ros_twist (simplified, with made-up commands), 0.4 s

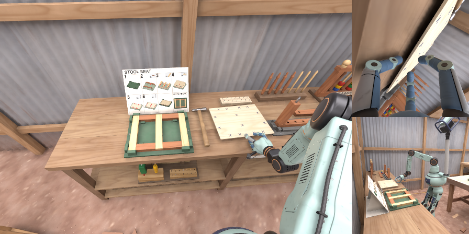R 517 -277 820, 87 4 -49, 49 2 87, 40, tips 0 -28 146, 24 14 147, -24 14 146. Base. Head -5 48. Camera 48 203 1563, 67 -6 -74, -9 -100 0

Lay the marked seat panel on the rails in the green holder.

twist: {linear: {x: 0.015, y: 0.006, z: -0.004}, angular: {x: 0.00, y: 0.00, z: 0.00}}
gripper: {position: 0.040}
thumb: {thumb_x: 0.000, thumb_y: 0.000, thumb_z: 0.000}
index: {index_x: 0.000, index_y: 0.000, index_z: 0.000}
middle: {middle_x: 0.000, middle_y: 0.000, middle_z: 0.000}
cmd_vel: {linear: {x: 0.000, y: 0.000}, angular: {z: 0.000}}
head: {pan: 0.00, tilt: 0.00}
